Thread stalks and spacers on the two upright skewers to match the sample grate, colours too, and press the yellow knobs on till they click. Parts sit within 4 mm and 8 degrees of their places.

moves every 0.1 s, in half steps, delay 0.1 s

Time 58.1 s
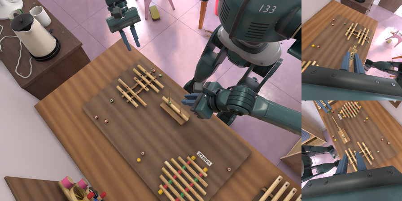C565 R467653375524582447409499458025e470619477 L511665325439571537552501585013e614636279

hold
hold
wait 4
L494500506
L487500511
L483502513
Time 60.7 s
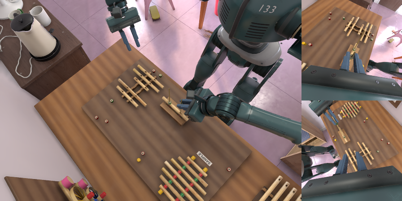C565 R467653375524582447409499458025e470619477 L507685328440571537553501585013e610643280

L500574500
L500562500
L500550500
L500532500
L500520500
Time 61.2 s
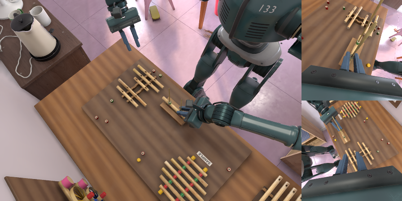C565 R467653375524582448409499458025e470619477 L507702328440571537553501585013e610651281

L500508500
hold
hold
L500500500
R500500500500500500495 L500500500500500500512
hold
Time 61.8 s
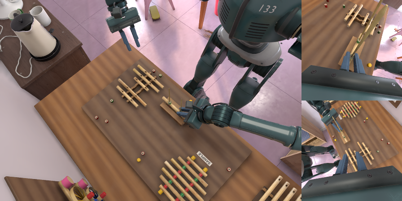C565 R467653375524582448409499458025e470619477 L507703328440571537552501585013e610652282

hold
hold
R500502500 L500498498
R498512502 L506490494
R496528506 L517480491
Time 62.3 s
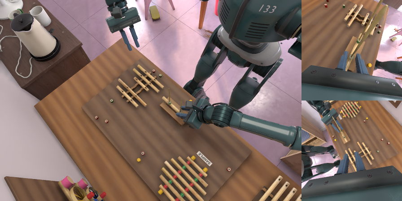C565 R467653375524582447409499458020e470619477 L507703328440571537553501585025e610652282

R491554511496498498500 L540470481500498498500
R489576515494494498500 L562462471498498496500
R488590519492490497500 L579462462496498494500
R488596519492486495500e505520512 L586464459496498494500
R488598519490482495500 L584462454496498494500
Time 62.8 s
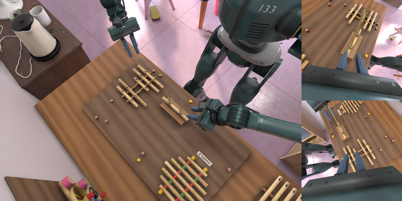C565 R465669377527579446411499454020e471625480 L520695322441573535551501586025e624646281

R490598519490480495500 L580458452
R492598519492478495500 L568448449498498496500
R495596516492476495500 L552434448498498496500
R495584512494480496500 L530422446498498496500
R497568508496486498500 L514414447498498496500
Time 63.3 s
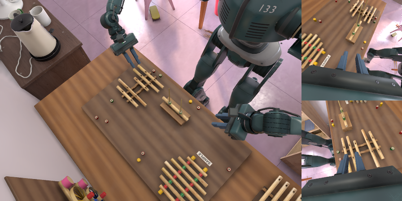C565 R462695382542573446422499438020e468630477 L539682309443576531549501587025e645637285

R502544502498490500500 L502410452498498496500e494474496
R504526498 L495414456498498496500e483474491
R502512498 L493426463496498496500
L494440471496500494500
L499458482496500494500
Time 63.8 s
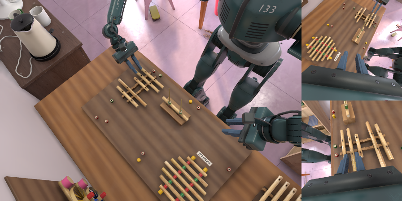C565 R463706383547571448427499432020e466634472 L541660297445579529547501588025e644631284

L501474488496500496500
L502488494498500498500
hold
hold
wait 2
R502512496
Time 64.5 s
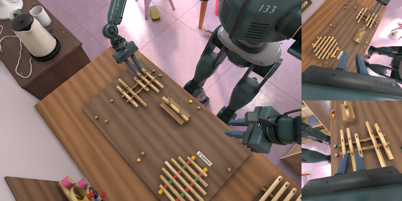C565 R463706383547572448427499432020e466634472 L541653294448581527548501588025e642629283

R507526492
R509534491e490506477
R509534491
R505524492500500500500
R504516494
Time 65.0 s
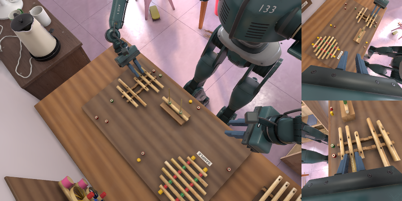C565 R464712381547571448427499432020e465635469 L541653294448581527548501588025e642629283

hold
hold
hold
R500500500500500500480
hold
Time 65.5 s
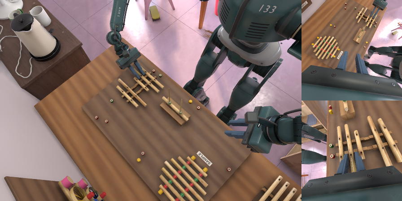C565 R465715380547571448427499432020e464636467 L541653294448581527548501588025e642629283

hold
hold
hold
R502496500
R502488500
R502478498
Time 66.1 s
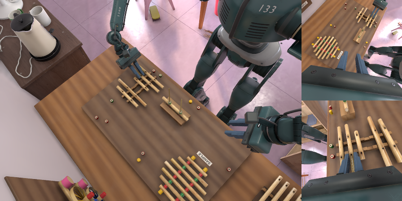C565 R465714380547571448427499432013e464636467 L541653294448581527548501588025e642629283

R513460491
R529436482
R546420472
R559418461 L500500500
R568422453e497468490
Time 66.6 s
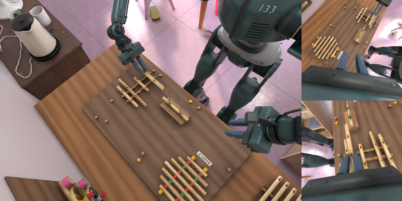C565 R472699376547572448427499432013e466631471 L541653294448581527548501588025e642629283

R570426449
R566428447
R563428443
R557428436
R552430432e489454435
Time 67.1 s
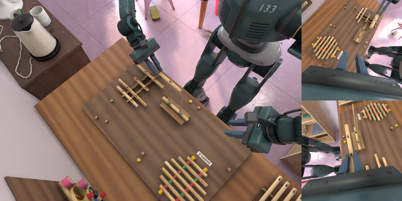C565 R490679362547572449427499432013e464623465 L541653294448581527548501588025e642629283

R543438433e493452433
R531450440
R522468456
R512488471
R507500485
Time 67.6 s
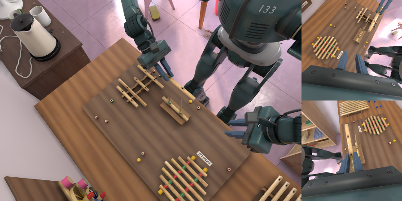C565 R500666347547572449427499432013e462613449 L541653294448581527548501588025e641630283

hold
hold
hold
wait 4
R497500490
R494500479
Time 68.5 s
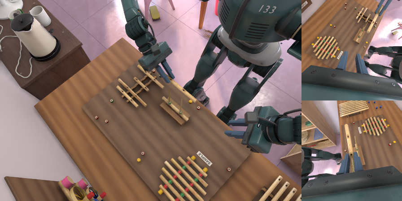C565 R500667346547572449427499432013e462613447 L541653294448581527548501588025e642630283

R490500473
R490502473
R493510481
R497516492
R498516498
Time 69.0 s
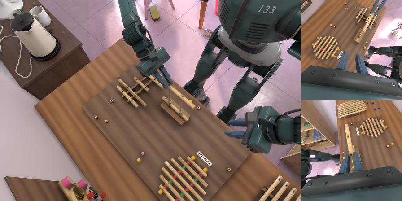C565 R499668340547572449427500432013e461613441 L541653294448581527548501588025e642630283

R500510500
R500506500
hold
hold
hold
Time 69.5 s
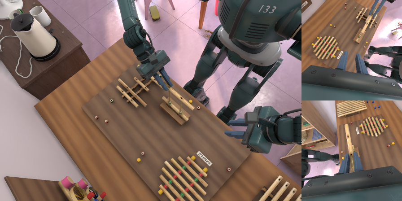C565 R498670339547571449427499432013e461615441 L541653294448581527548501588025e642630283

R500514500
R500532500
R500556500
R500576500e495528484
R500588500
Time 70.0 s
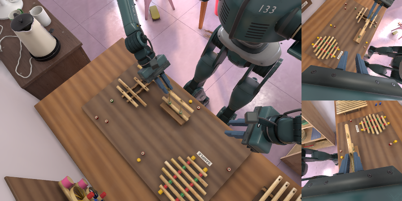C565 R498679339547571449427499432013e460618440 L541653294448581527548501588025e642630283

R500586500
R500576500
R500560500
R500542502
R500526500
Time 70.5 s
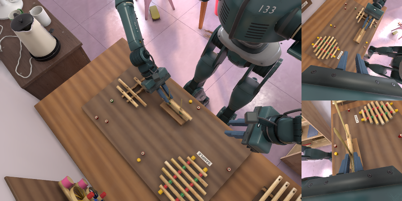C565 R498699339548571448427499432013e459628435 L541653294448581527548501588025e641630283

R500512500
hold
hold
R500500500500500500512
hold
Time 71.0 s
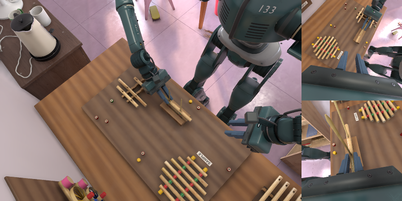C565 R498701339547571448427499432015e459630435 L541653294448581527548501588025e641630283

hold
hold
R500498502
R496488506
R487476513
R470462530498504500500
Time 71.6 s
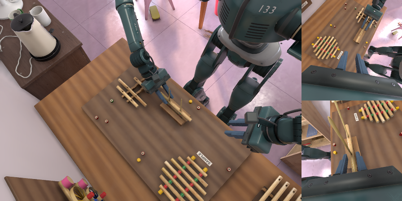C565 R497699340547571448427499432025e459629436 L541653294448581527548501588025e641630283

R452456546498510500500
R438464551500514500500e506482573
R426478542500518498500e509488567
R424494520500524498500
R422508500500528500500
